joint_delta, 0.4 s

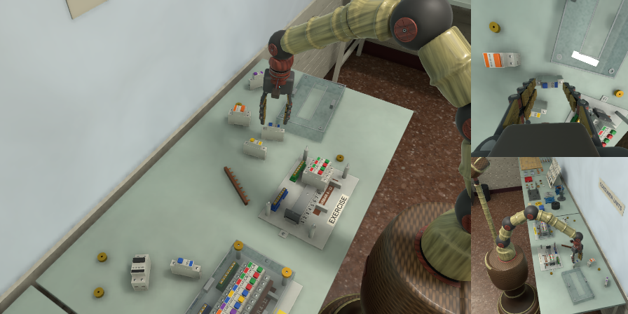R joints 30 26 23 79 0 52 49, 598 -327 102, 1 -1 -100, -98 -19 -1, 62. Torso joints 246. Base. Camera 390 632 975, 23 -63 -74, -94 -34 0

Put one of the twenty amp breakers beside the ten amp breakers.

R500516512499500474500471 B500500500
